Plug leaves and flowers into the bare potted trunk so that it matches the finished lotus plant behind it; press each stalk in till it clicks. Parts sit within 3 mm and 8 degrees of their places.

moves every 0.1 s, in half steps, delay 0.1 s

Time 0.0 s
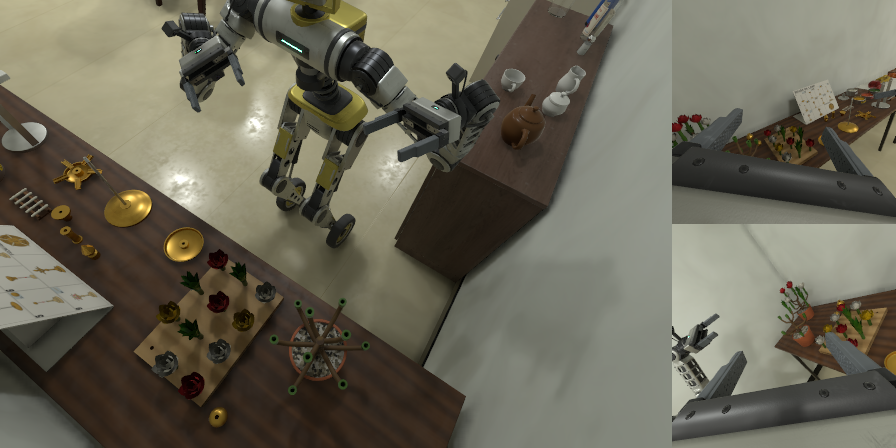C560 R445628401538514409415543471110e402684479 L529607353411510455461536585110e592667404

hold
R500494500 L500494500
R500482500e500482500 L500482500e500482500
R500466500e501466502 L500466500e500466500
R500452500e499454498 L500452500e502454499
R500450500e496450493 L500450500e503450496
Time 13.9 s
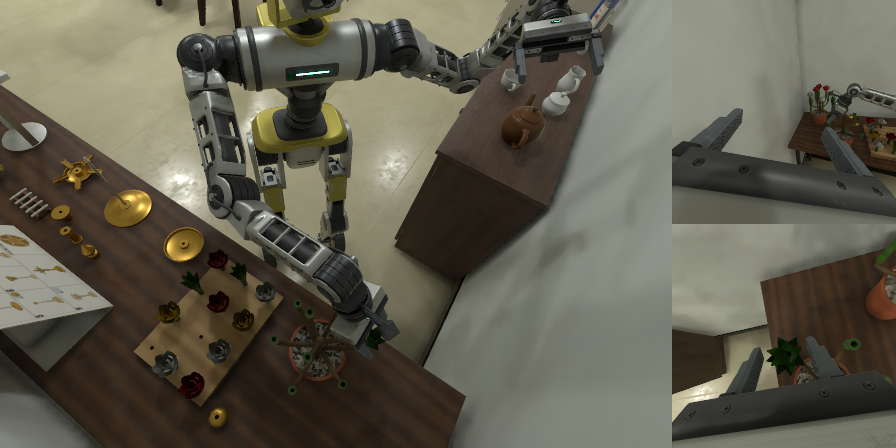C560 R534668278543586472445500416060e460639342 L612588383484510402409536519110e608648464

R489474509
R477458513
R469446515
R463446516499500498500
R452456513497502495500e458514498
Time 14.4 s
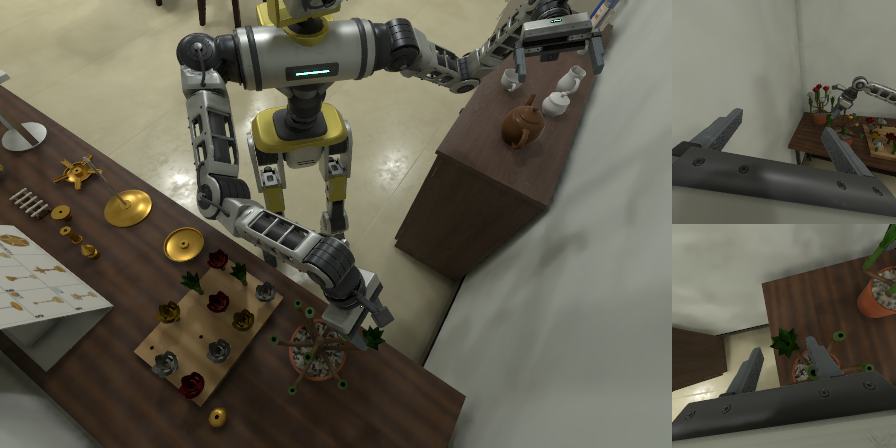C560 R528656282544585471445499416060e453638340 L612588383484510402409536519110e607648464

R440470510495502491500
R423488517495502491500
R411504524494504489500
R408520532494504489500
R409530539495504491500
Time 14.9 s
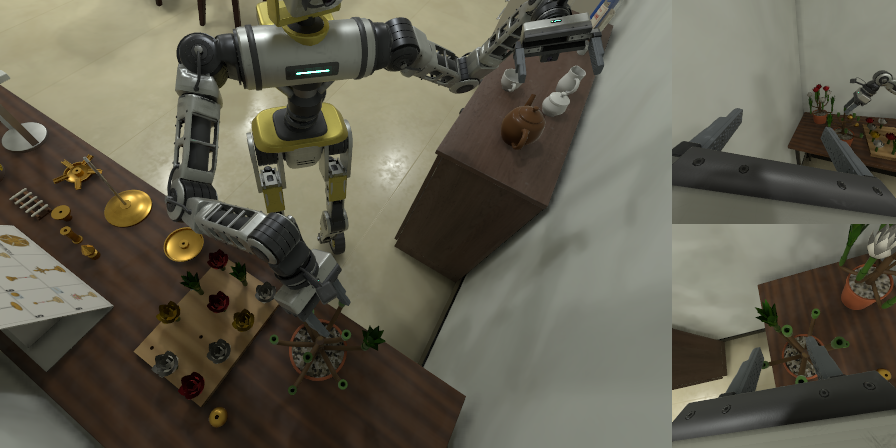C560 R507654287550579465443500418060e432649344 L612588383484510402409536519110e607648464

R415536545495504491500e409556555
R418540550495504491500
R422544552493504492500
R422544554492504490500
R423546556494504489500
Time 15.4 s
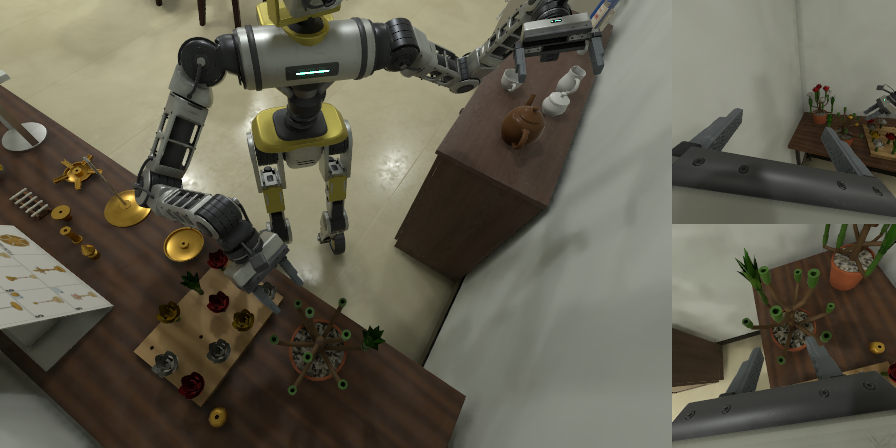C560 R485665301555572458439500420060e406662363 L612588383484510402409536519110e607648464

R426546557495504491500
R426546557493504492500e416500608
R426546557493504492500e422490616
R430544555493504492500e431480616
R434544555493502492500e450482617
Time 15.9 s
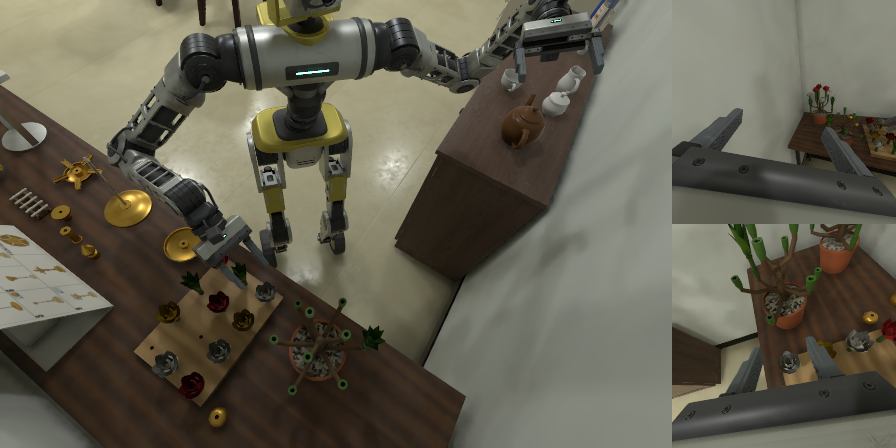C560 R465676316559565451436500423060e384660392 L611588383484510402409536519110e607648464

R436546554496502493500e470488619
R437548551496504493500e480484614
R448544542494502494500e488480594
R461540533495502496500
R479534516
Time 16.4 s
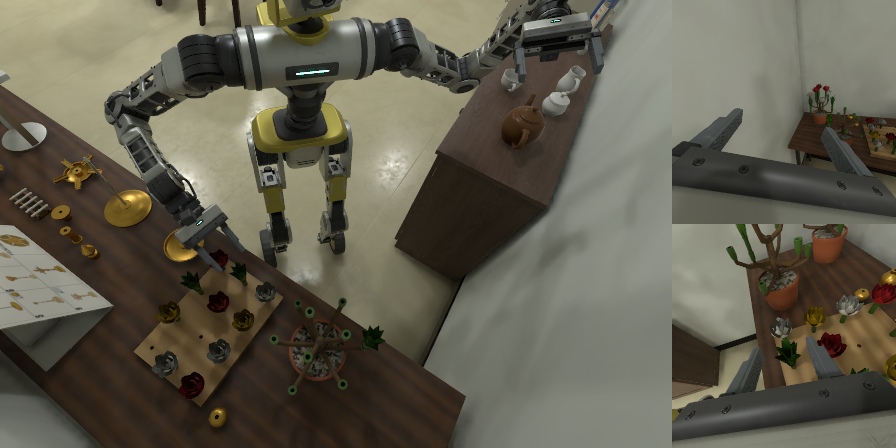C560 R451687328562558447435500424060e379656419 L612588383484510402409536519110e607648464

R496530505
R504520498499500498500
hold
hold
hold
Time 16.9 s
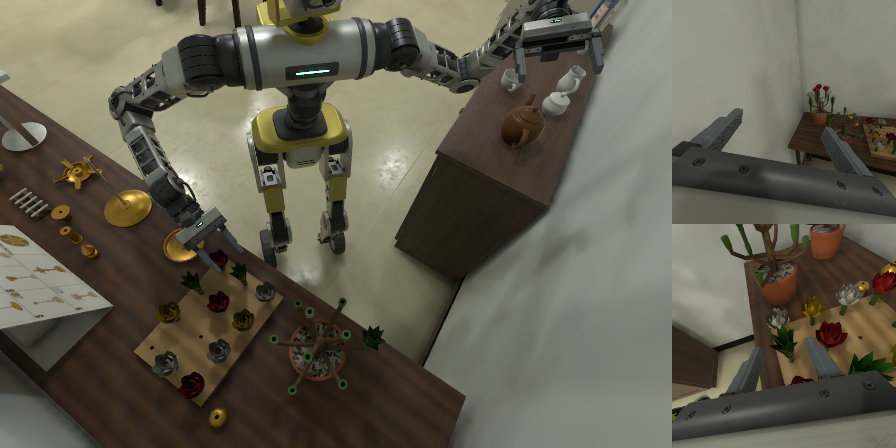C560 R450692328562557446435500424060e380657420 L612588383484510402409536519110e607648464

R512512489
R525524479
R529528475
R527524478500500500493
R519518485
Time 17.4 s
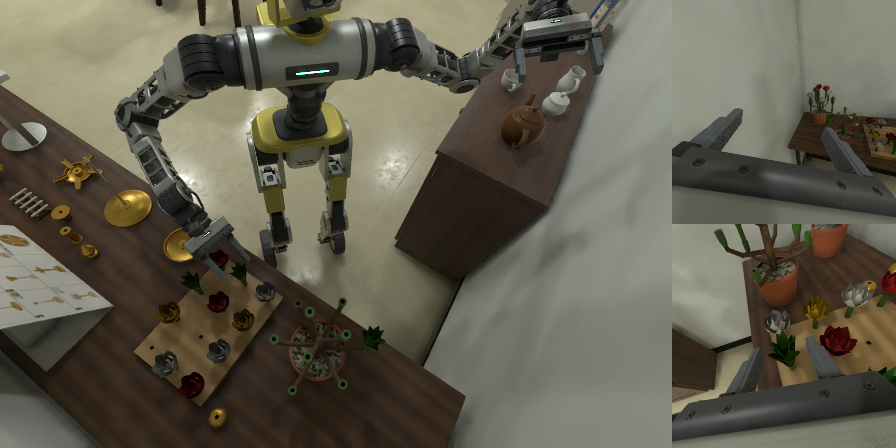C560 R456697324562557446435500424055e384663415 L612588383484510402409536519110e607648464

R511510491
R504504495
hold
hold
R498500501502500499475
hold
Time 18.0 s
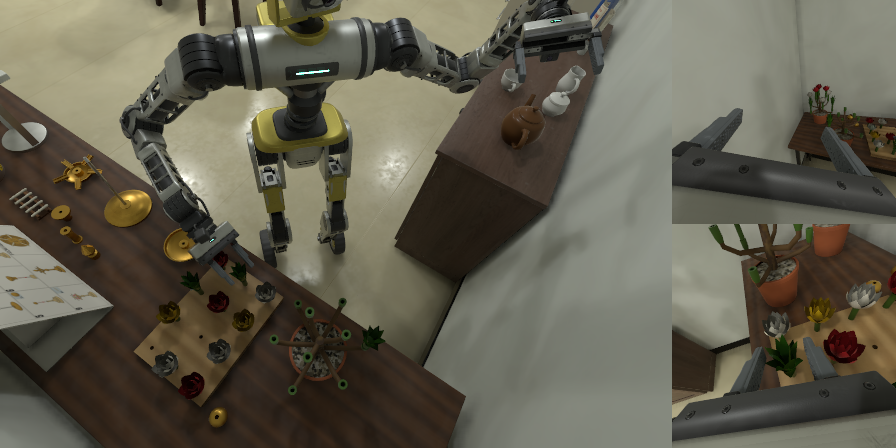C560 R457698322562557446435500424053e385665413 L612588383484510402409536519110e607648464

hold
hold
R500498500
R500476500
R503450496
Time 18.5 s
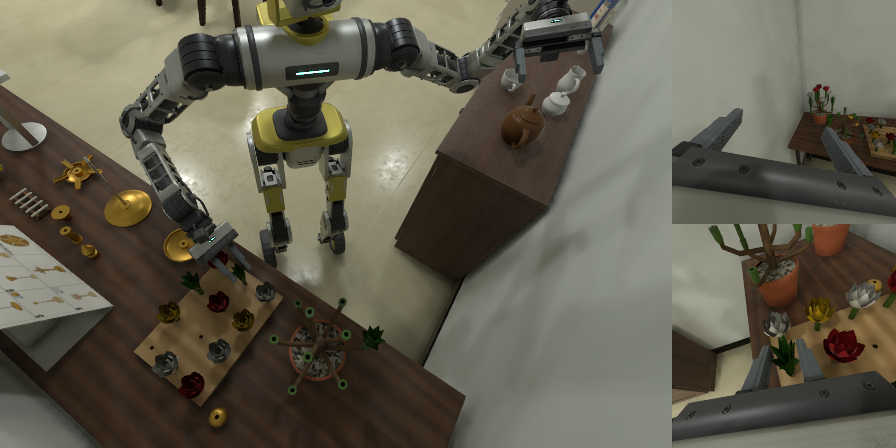C560 R457697322562557447435500424034e385664413 L612588383484510402409536519110e607648464

R506430478498498501492
R513420457500494500500
R523420437500492500500
R528426427500490500504
R534432420500490500500
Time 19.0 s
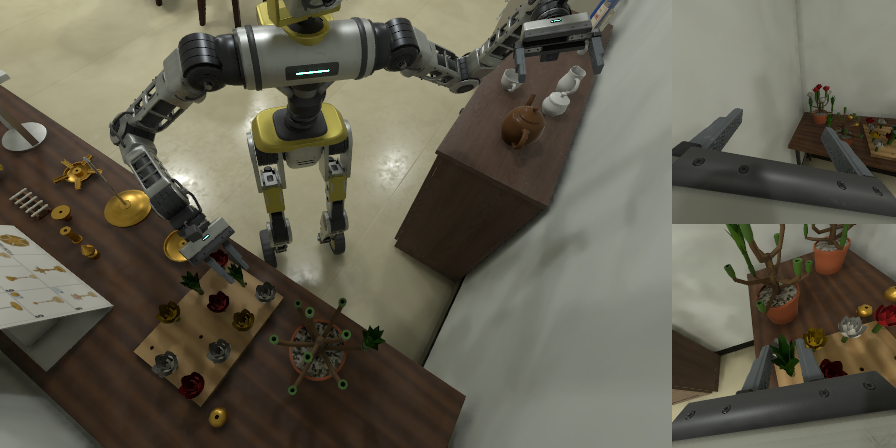C560 R461678312564557449438500421033e384662394 L611588383484510402409536519110e607648464

R535440414500490500500
R537450409499490498500
R536460405499492498500
R537466402498492501500
R542470402498492501500
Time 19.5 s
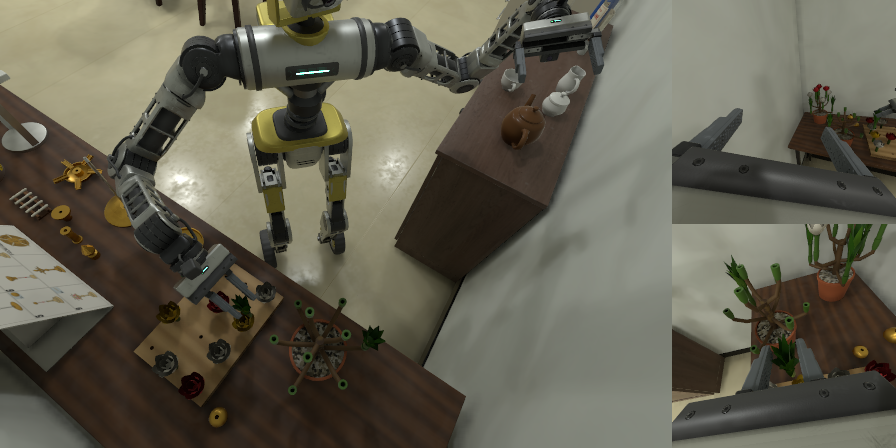C560 R470665288569558456445501416034e398659367 L612588383484510402409536518110e607648464

R547472403499492498500
R554474407499492498500
R562476418498492501500e591464429
R566480429498492501500
R563488445497492499500
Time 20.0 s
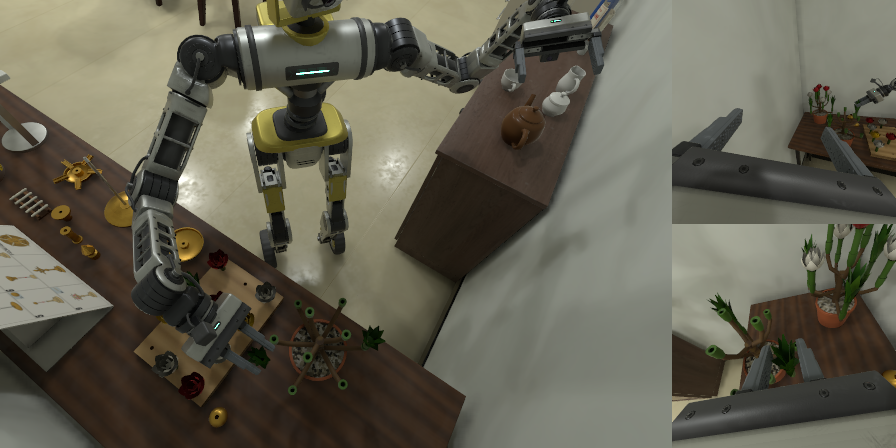C560 R484658264572558462453501412034e421649346 L612588383484510402409536518110e607648464

R553498459
R540510473500498500500
R526514486500498500500
R512510493
R504504498498500501490
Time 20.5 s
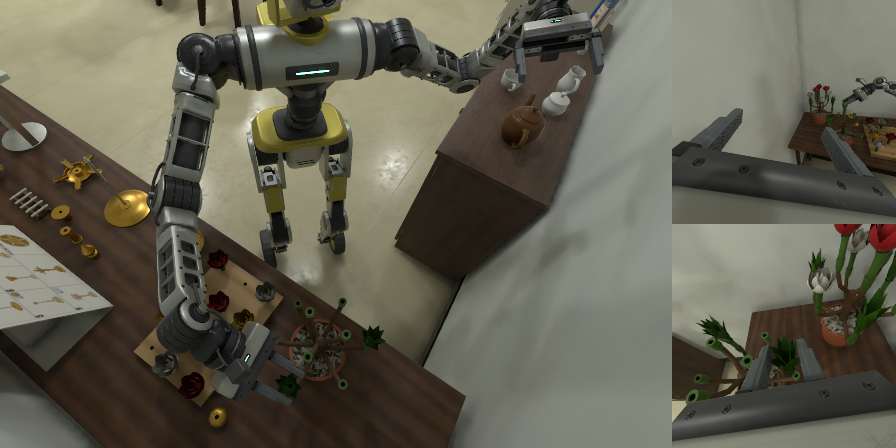C560 R495659256574557465457500410036e431644341 L612588383484510402409536519110e607648464

R500500500500500500490
hold
R500500500
hold
hold
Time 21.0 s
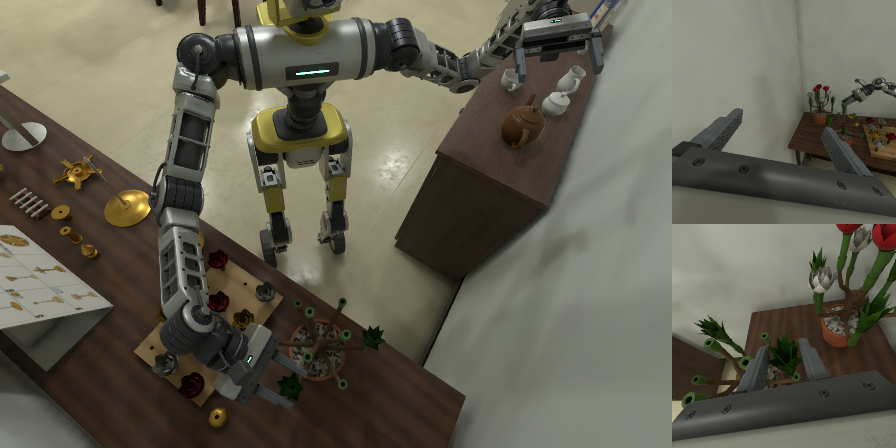C560 R495659256574557465457500410043e431644341 L612588383484510402409536519110e607648464

hold
R497508499
R496518500
R496522500
R498522501
R500522500
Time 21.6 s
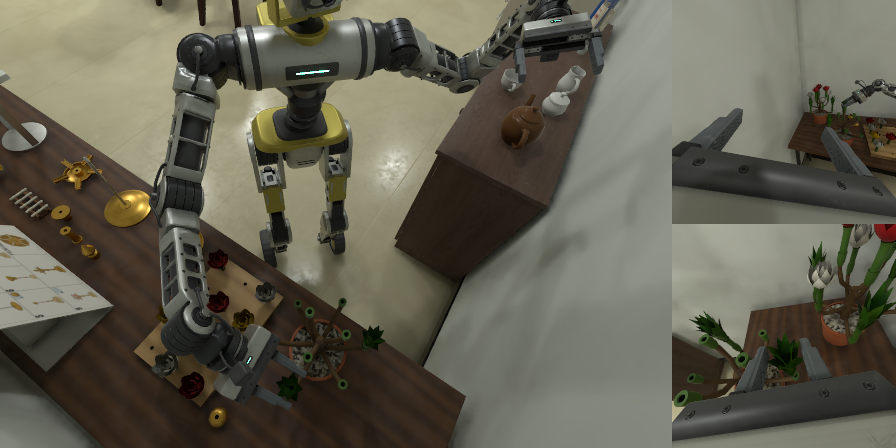C560 R495662256574557464457500410044e431645342 L612588383484510402409536519110e607648464

R500528500
R502538499
R500546500
hold
R498548501
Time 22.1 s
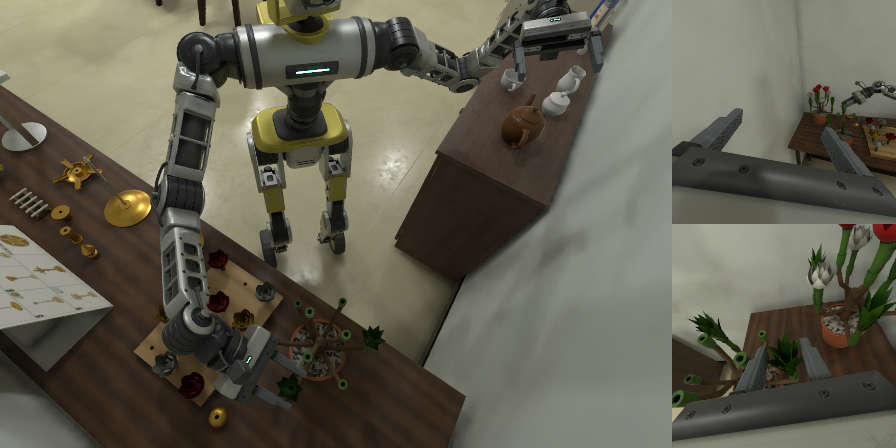C560 R495662256575554463456499410044e431646343 L611588384484509402409536518110e607648464

hold
hold
hold
R502530504
R502512504
R502500499
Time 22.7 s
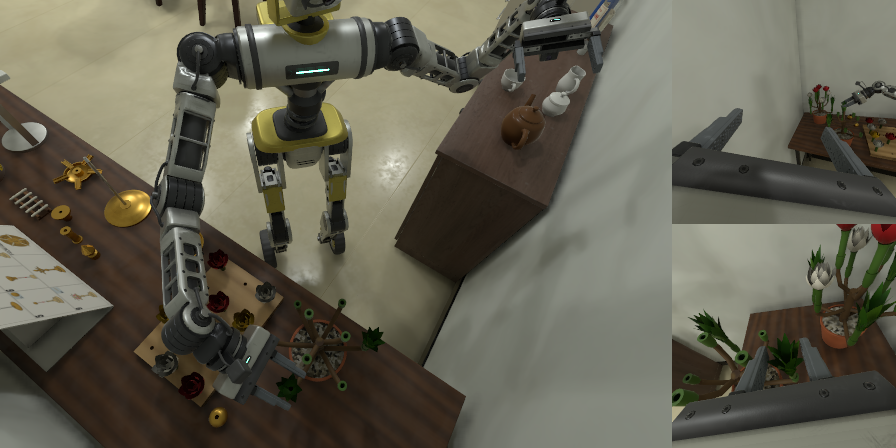C560 R495662256575555463456499410044e431646342 L612588384484510402409536518110e607648464

R501486497
R501484497
R500490500
hold
hold
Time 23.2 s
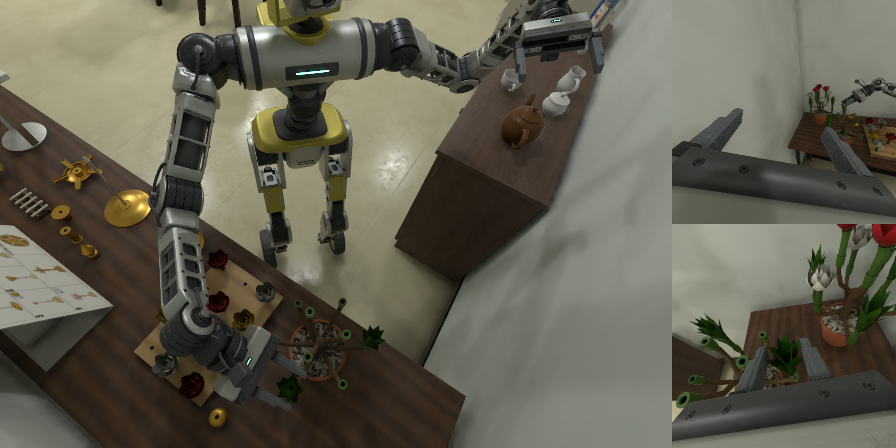C560 R495660255574557465457500410044e431644341 L612588383484510402409536519110e607648464

hold
R500502500
R501506497
R503510496
R502510499
R500512500
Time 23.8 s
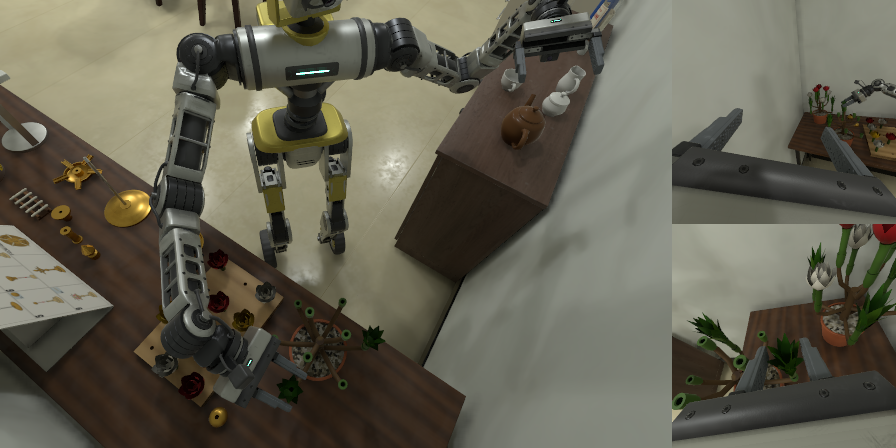C560 R495662255574557465457500410044e432644341 L612588383484510402409536519110e607648464

R500512500
R500512500
R500512500
R500510500
R500506500
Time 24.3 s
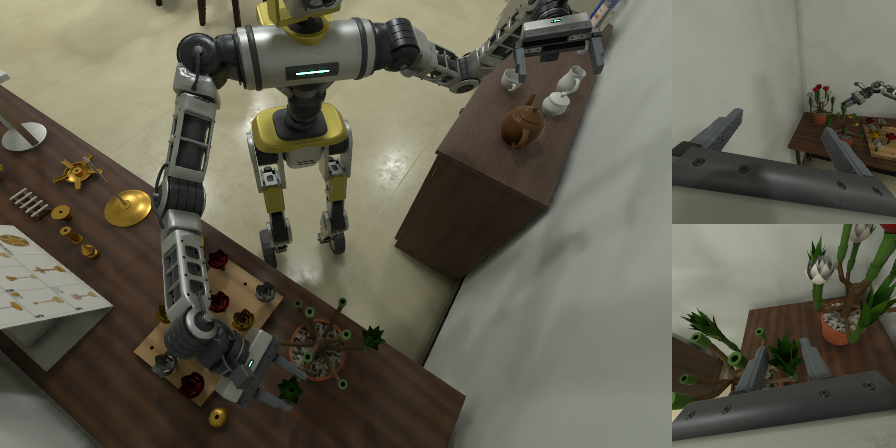C560 R495665255574557464457500410044e432645342 L612588383484510402409536519110e607648464

hold
hold
hold
R501506502
R501512502
R500516500
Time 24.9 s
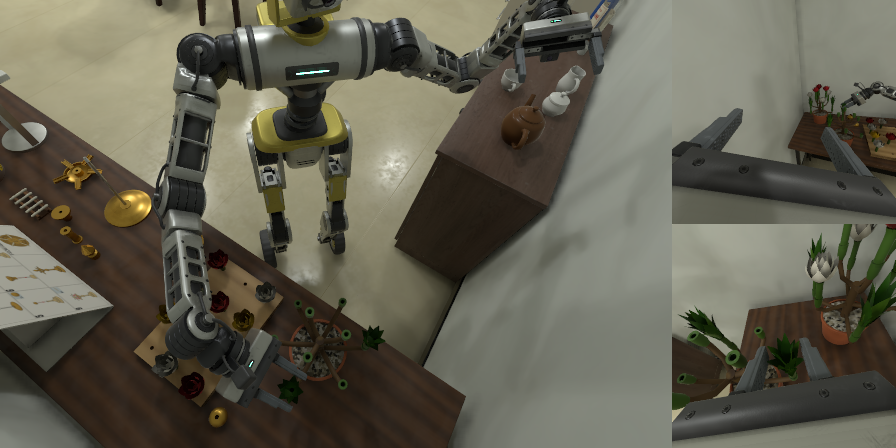C560 R495666255574557464457500410044e432646342 L611588383484510402409536519110e607648464

R500520500
R500520500
hold
hold
R500510500503500501510
R500502500502500499515
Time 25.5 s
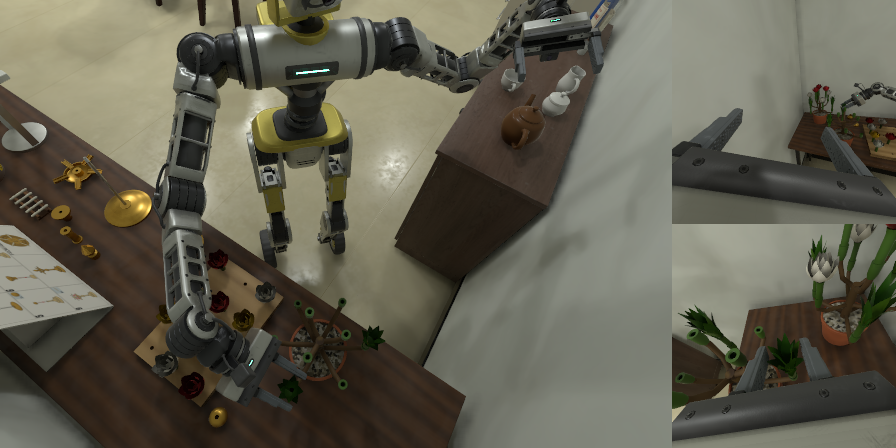C560 R495666255574557464457499410044e432646342 L612588383484510402409536518110e607648464

R500500500
R498490501
R482482510
R466474517e469510510
R456472520e464512513
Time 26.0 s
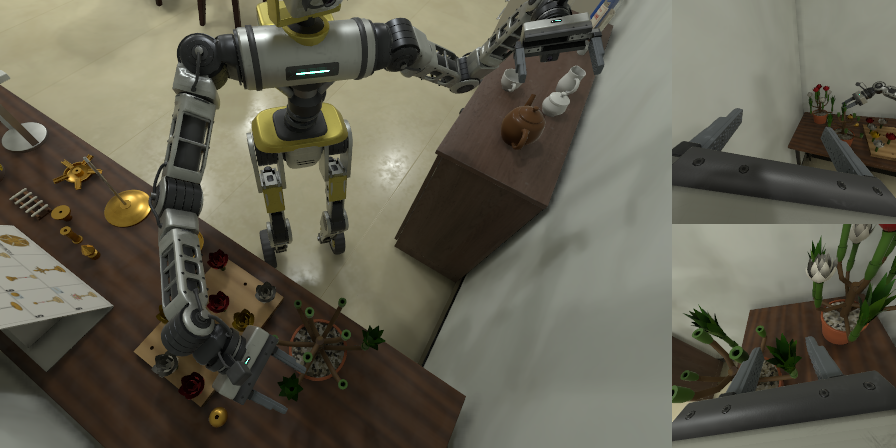C560 R492663257574556464457500410059e428647343 L612588383484510402409536519110e607648464

R456478520
R447492520501504502500
R436510521502508504500
R424528524502510504500
R415540524502512504500
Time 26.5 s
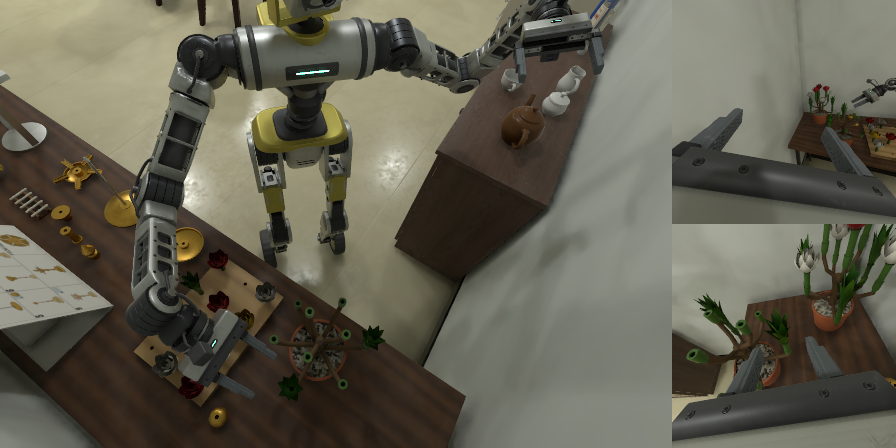C560 R476663263571558461452500412059e415652350 L612588383484510402409536519110e607648464

R410548522505514504500
R407550522505514504507
R408550519503514505500
R408550519503516505500e454516548
R409550521503516505500
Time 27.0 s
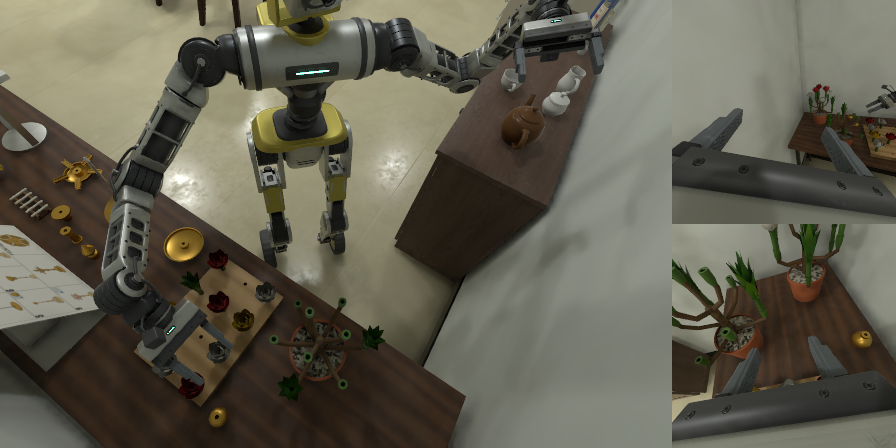C560 R451676268563562453441500420066e399656363 L611588383484510402409536519110e607648464

R410552522505514504500
R410552520504514503500
R410552520505516504500
R414552518503514505500
R421550518503512505500
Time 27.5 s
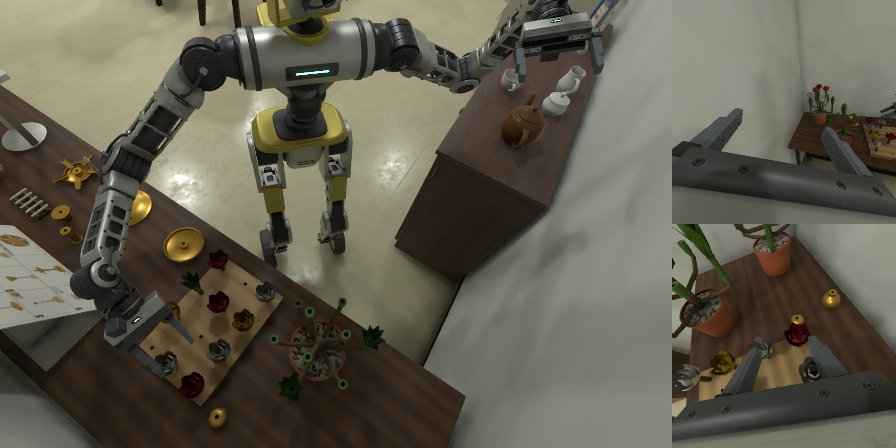C560 R427690274554566448430500428066e389657374 L612588383484510402409536519110e607648464

R435548515504512503500
R452540508503510501500
R475534500
R494528494501502502500
R503516494
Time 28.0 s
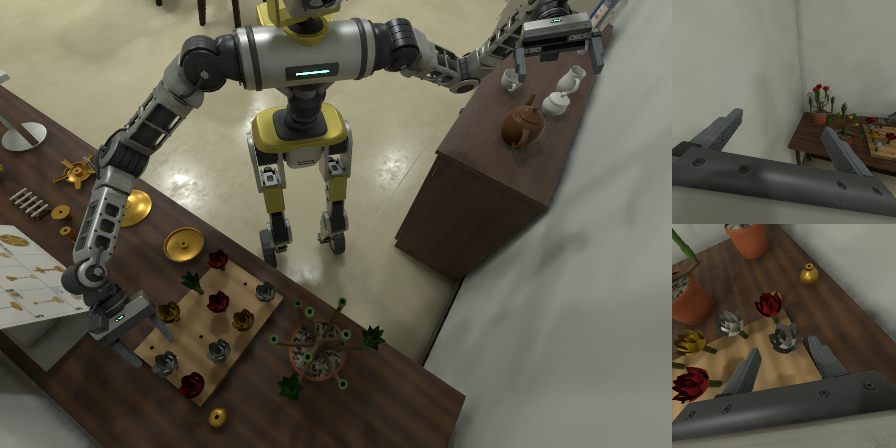C560 R416700275549568445426500433066e388658378 L612588383484510402409536519110e607648464

hold
hold
R500500500
R501502497
R511514487
R521526479
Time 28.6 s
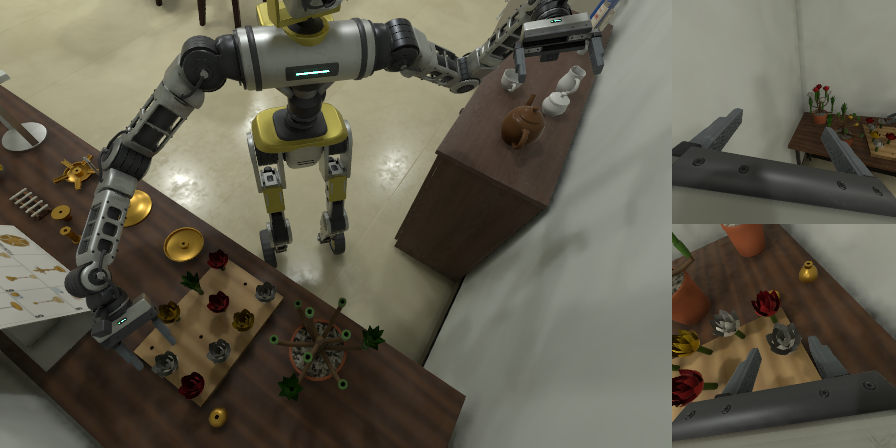C560 R417702274549568445425500433066e390659376 L611588383484510402409536519110e607648464

R523532476
R521528477500500500495
R514520483
R509512491
hold
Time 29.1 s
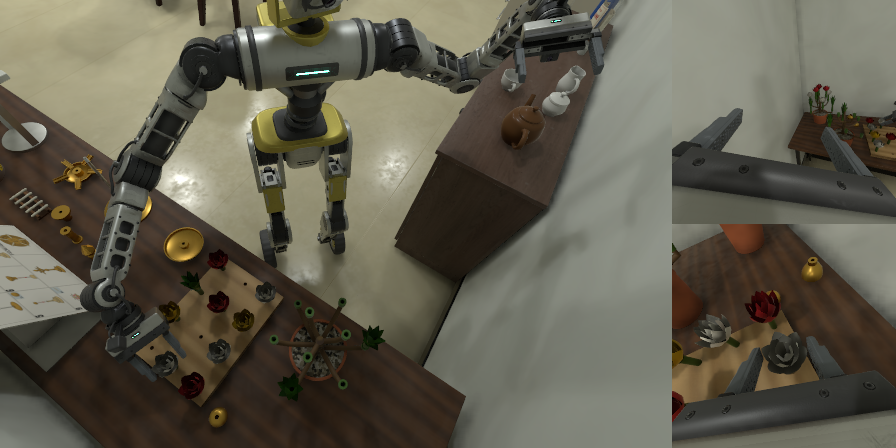C560 R422708269549568446426500433061e396661371 L612588383484510402409536519110e607648464

hold
hold
R498502501500500500475
hold
hold
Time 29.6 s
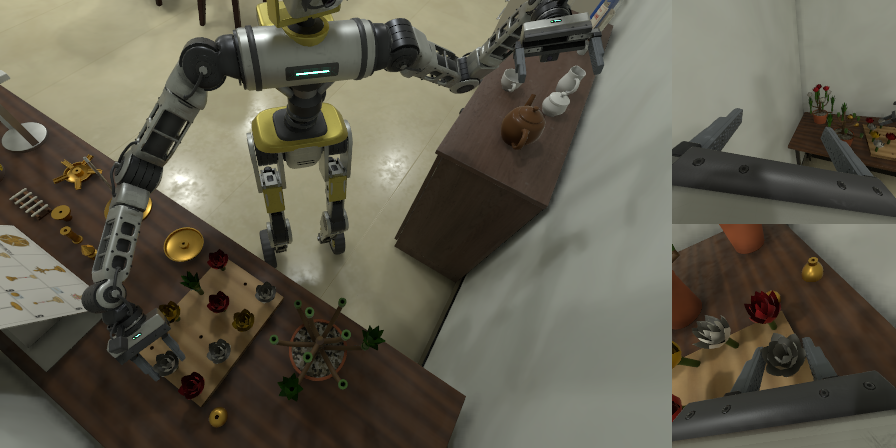C560 R422708269549568445425500433047e397661371 L612588383484510402409536519110e607648464

R500502500
R500488500
R500464500e492494502
R509436500
R525418500500500500495
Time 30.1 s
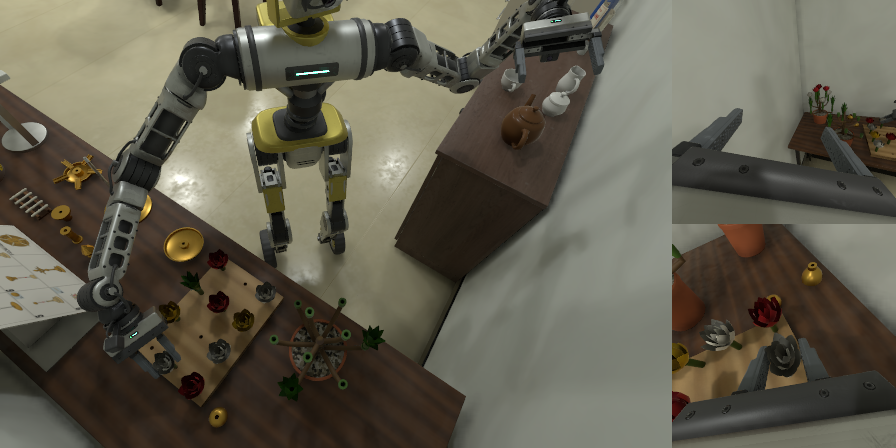C560 R423701269549568445425500433040e395660371 L611588383484510402409536519110e607648464

R543410495
R559412491
R569420480
R576428472
R580434463
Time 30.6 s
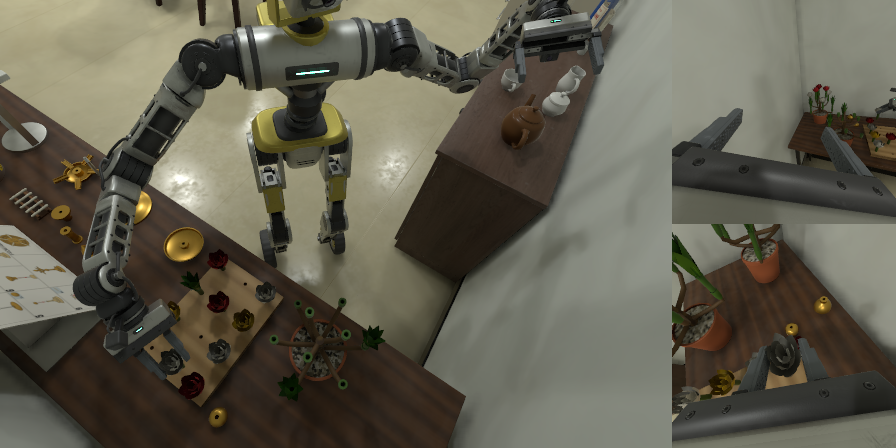C560 R438679265549568446426500433040e396654364 L612588383484510402409536518110e607648464

R582440457
R582444455
R584446454
R584450454500498500500
R586452453
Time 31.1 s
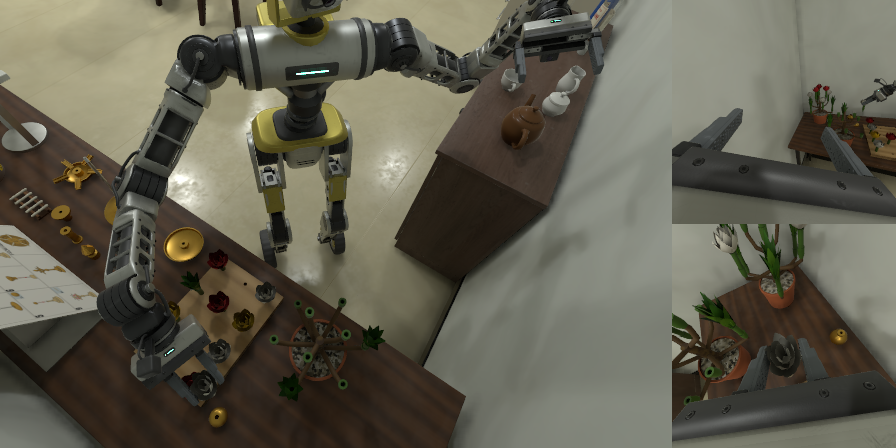C560 R461664253549568446426500433040e412647348 L612588383484510402409536518110e607648464

R587456454
R590458457498498501500
R594462464497496499500
R600468475499496498500
R603478491500494500500
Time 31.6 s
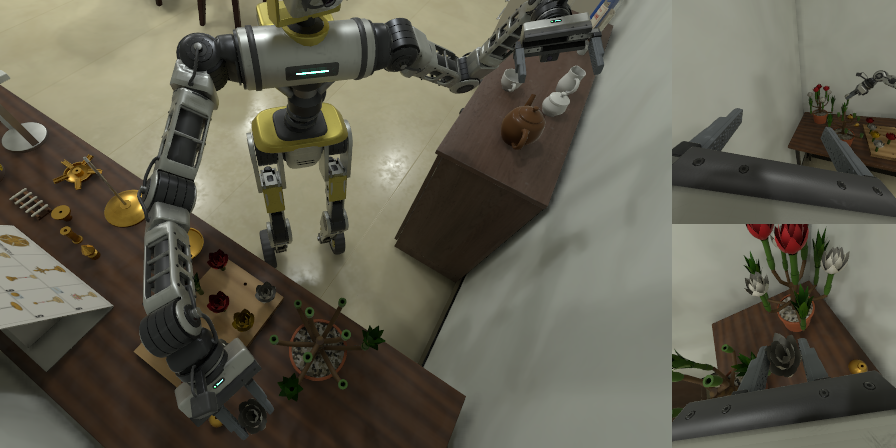C560 R486653243551568447428500431040e434634337 L612588383484510402409536518110e607648464

R604488511500488500500e572478494
R601498531500484500500
R596506545500482500500
R583508550500482500500
R568508549500482500500
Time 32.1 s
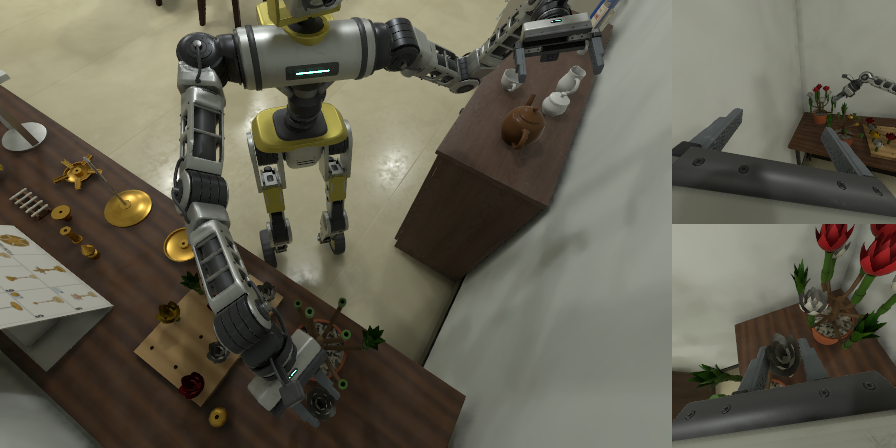C560 R512653251557568455438500421040e448633338 L612588383484510402409536519110e607648464

R550510541500484500500
R532516528500490500500
R518516515500494500500
hold
R501502502
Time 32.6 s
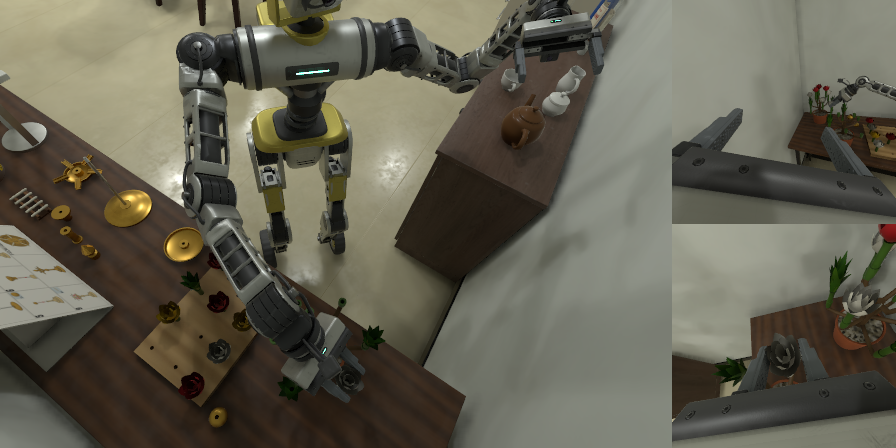C560 R520656258561568460445499416040e450636339 L612588383484510402409536519110e607648464

hold
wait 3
R499504498
R499510498
R500512500
R500512500
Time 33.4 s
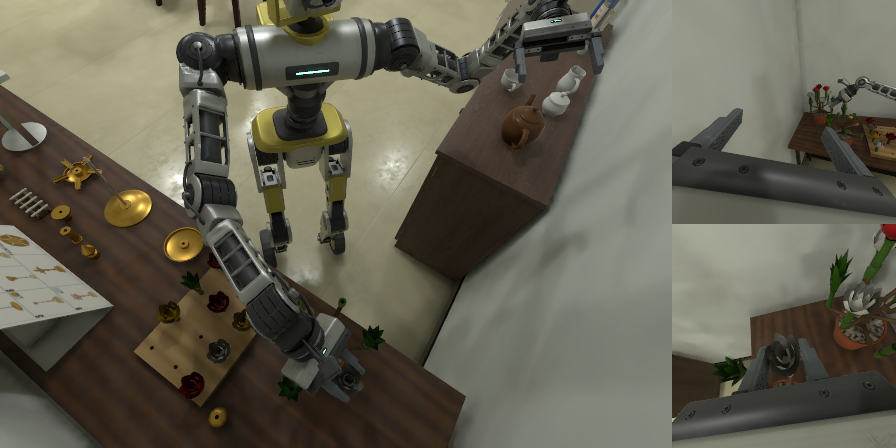C560 R520657257561568460445500416040e450637339 L612588383484510402409536519110e607648464

R500510500
R500512500
R500512500
R500512500
R500510500
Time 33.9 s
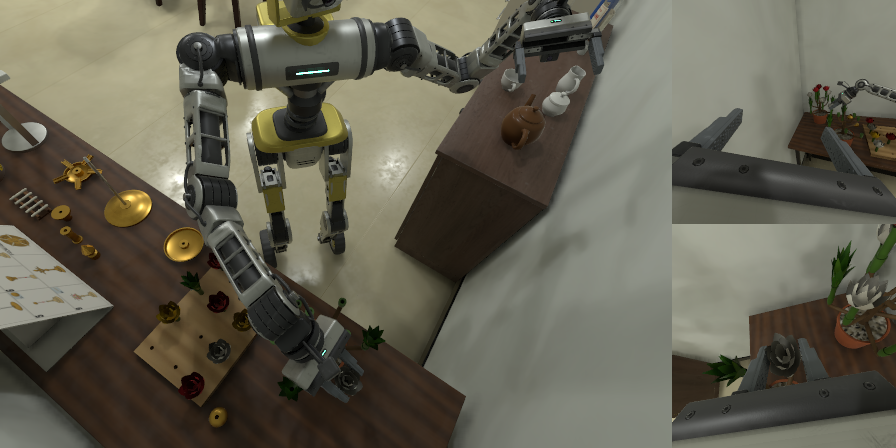C560 R520660257561568460445500416040e449638339 L612588383484510402409536519110e607648464

R500508500
R500506500
hold
hold
hold
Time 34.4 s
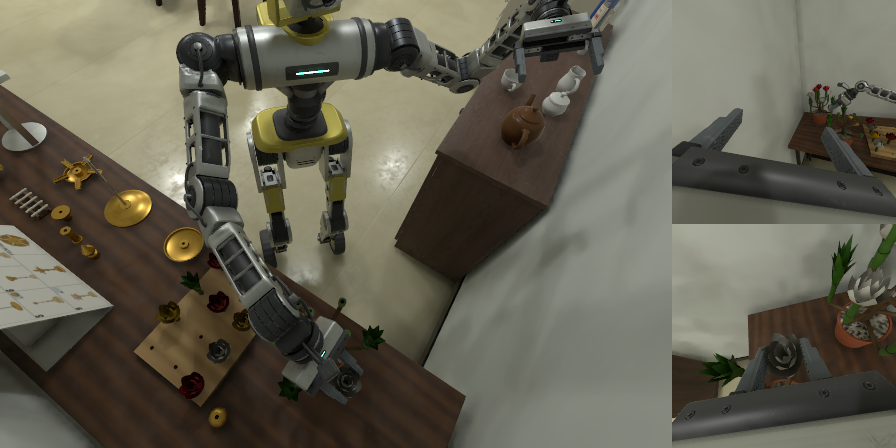C560 R520662257561568460445499416045e449639340 L611588383484510402409536519110e607648464

R501504502
R501510502
R501516502
R501520502502500499500
R501522502
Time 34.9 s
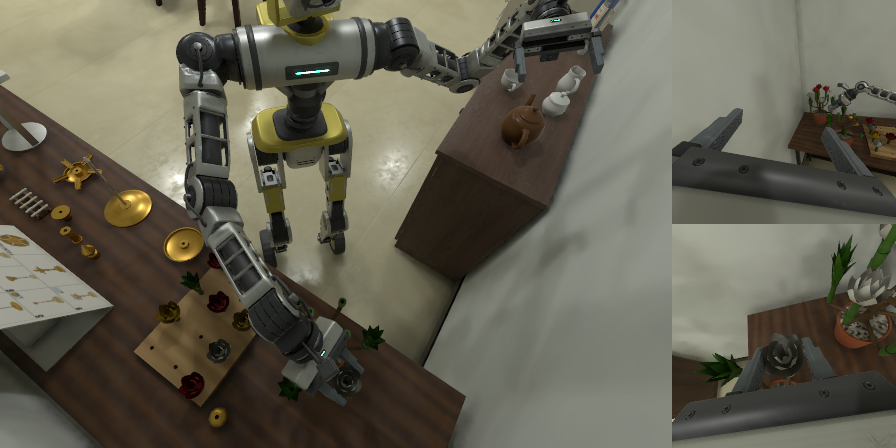C560 R520662257561568459445499416050e449640340 L611588383484510402409536518110e607648464

hold
hold
R501510502504500500510
R501504502504500498516
R501502502
R496488502
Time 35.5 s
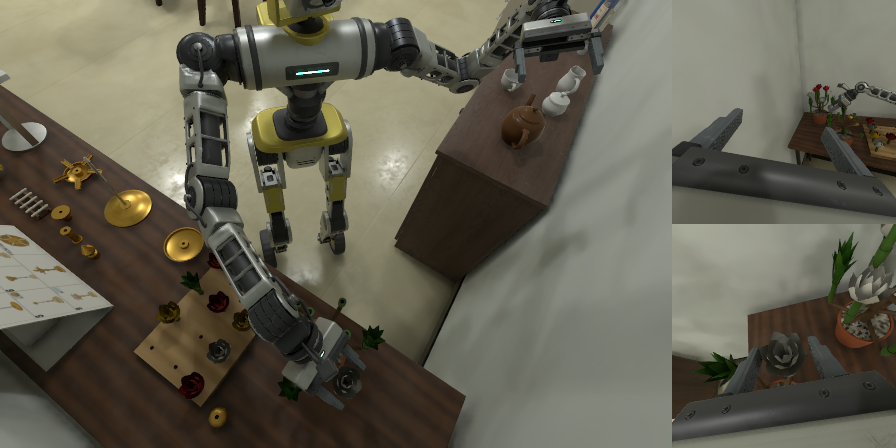C560 R520663257562567460445500416067e449640340 L612588383484510402409536519110e607648464

R481476511
R462462523
R446454539e440530510
R436456554499500498500
R428470565498498496500
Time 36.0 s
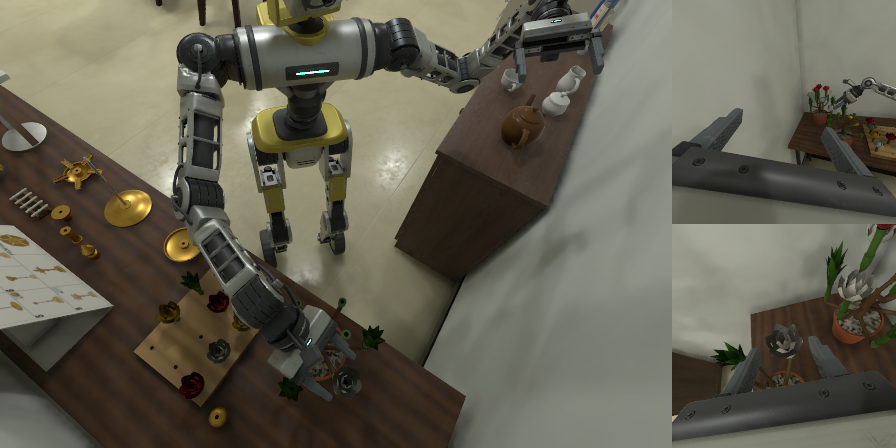C560 R511655264562567459445500416067e436646342 L611588383484510402409536519110e607648464

R425486571498498496500
R421504573
R421514573499500498500
R422526570498498496500
R424534569498498496500e416534571
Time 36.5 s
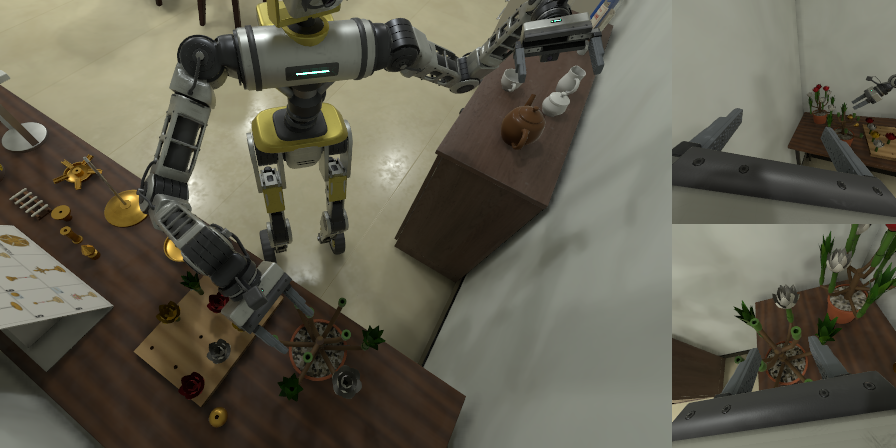C560 R491654283564564458445500416067e412656354 L612588383484510402409536519110e607648464

R425540567
R427544566499500498500
R427548567498500496500
R427550567498500496462
R429550566e432494601
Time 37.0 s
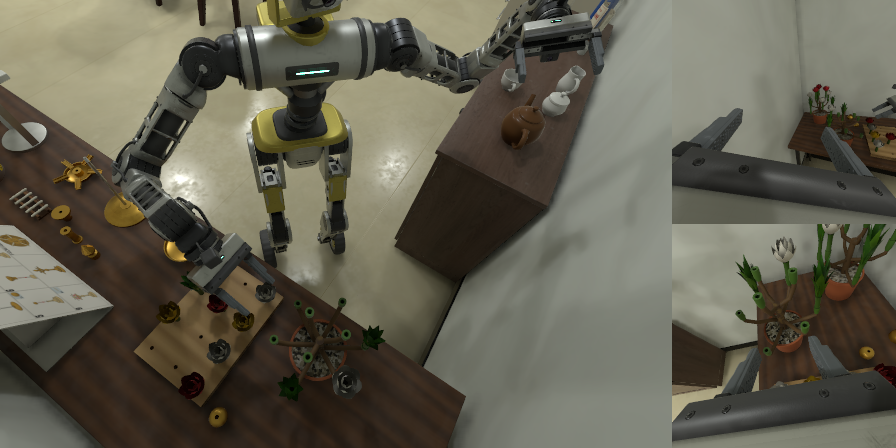C560 R471665301566562457446500416067e389659378 L612588383484510402409536519110e607648464

R431550565e443490604
R431552565501500497500e455488609
R431552565e469492613
R431554565499500498500
R431554565499502498500
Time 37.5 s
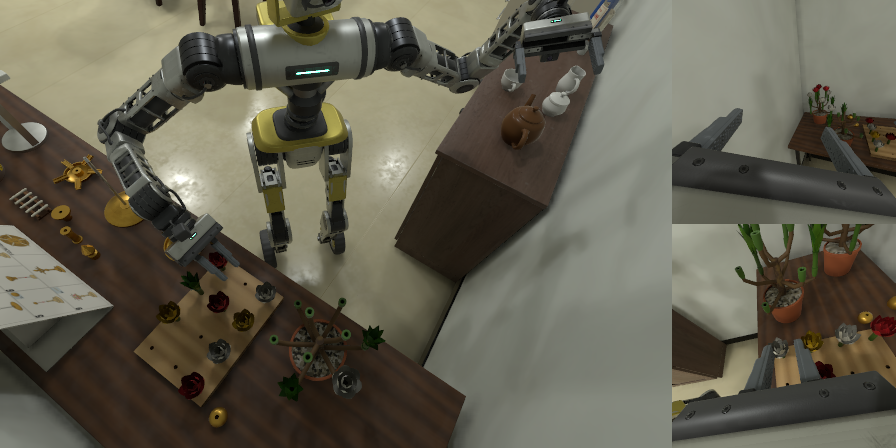C560 R452678319567560456446500416029e379657407 L611588383484510402409536519110e607648464

R431556565499502498500
R431558565
R433562564499500498500
R439564559
R453568547499500498500
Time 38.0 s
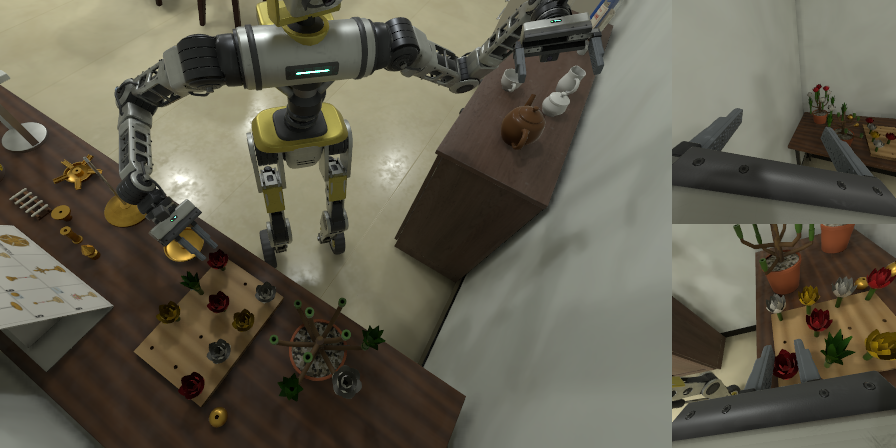C560 R434693336568558455445500417029e384657434 L612588383484510402409536519110e607648464

R470568533499500498500
R492566514499500498500
R509558495499498498500
R518542488499498498500
R520528487
